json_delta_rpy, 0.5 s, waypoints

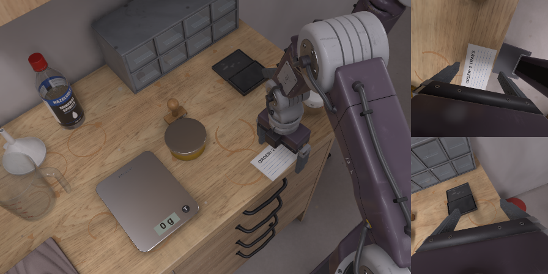R 583 -172 988, 71 -13 -69, -17 -98 0, 110. L 415 6 933, 1 -7 -100, -100 -7 0, 107. Camera 114 416 1794, 45 -29 -84, -63 -77 -7

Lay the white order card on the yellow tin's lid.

{"right": {"position": {"x": -0.2, "y": 0.5, "z": 0.2}}, "left": {"position": {"x": -0.4, "y": 2.7, "z": -13.6}, "rotation": {"roll": -0.4, "pitch": 0.3, "yaw": 0.0}}}
